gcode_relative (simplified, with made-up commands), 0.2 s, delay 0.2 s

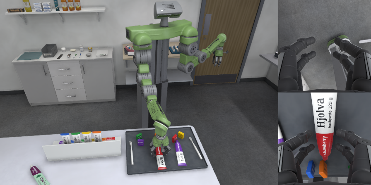R 580 -319 35, -8 3 -100, -32 -95 0, 49, tips 18 -33 146, 18 33 146, -18 33 146, -18 -33 146. L -15 648 187, 0 0 -100, 86 -51 0, 40, tips 18 28 147, 18 -28 147, -18 -28 146, -18 28 147. Base. Camera 1268 -756 1005, -76 34 -55, 42 91 -1

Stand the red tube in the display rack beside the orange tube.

T1 G91 G1 X-0.3 Y-0.5 Z-2.8 A0.0 B0.0 C0.0 S36.8
T1 M100 (thumb) 0.0 9.8 0.0
T1 M100 (index) 0.0 -5.1 0.0
T1 M100 (middle) 0.0 -10.3 0.0
T1 M100 (ring) 0.0 10.3 0.0
T2 G91 G1 X0.0 Y0.0 Z0.0 A0.0 B0.0 C0.0 S40.0
